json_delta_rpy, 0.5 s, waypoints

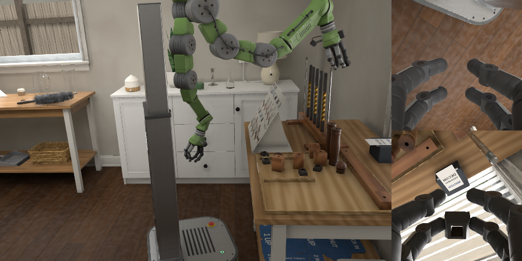R 671 -203 1169, 35 -12 -93, 68 72 16, 21, tips 18 -19 146, 18 19 147, -18 20 147, -18 -20 147. L 75 288 606, -36 -2 -93, -88 -33 34, 20, tips 18 18 146, 18 -18 146, -18 -18 146, -18 18 146. Base. Camera -189 -1582 1402, 15 94 -31, 98 -17 -5

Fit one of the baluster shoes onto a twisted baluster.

{"right": {"position": {"x": 27.3, "y": 44.6, "z": 19.7}, "rotation": {"roll": -3.4, "pitch": 12.0, "yaw": 15.6}, "index": {"index_x": 0.0, "index_y": -0.1, "index_z": 0.0}, "middle": {"middle_x": 0.0, "middle_y": -23.0, "middle_z": -9.0}, "ring": {"ring_x": 0.0, "ring_y": 24.0, "ring_z": -10.0}}, "left": {"position": {"x": -0.1, "y": -0.1, "z": 0.2}, "rotation": {"roll": 0.0, "pitch": -0.1, "yaw": 0.0}, "thumb": {"thumb_x": 0.0, "thumb_y": 0.1, "thumb_z": 0.0}, "index": {"index_x": 0.0, "index_y": -0.3, "index_z": 0.1}, "middle": {"middle_x": 0.0, "middle_y": -0.3, "middle_z": 0.1}, "ring": {"ring_x": 0.0, "ring_y": 0.3, "ring_z": 0.1}}, "base": {"forward": 0.0, "left": 0.1, "turn_left": 0.0}}
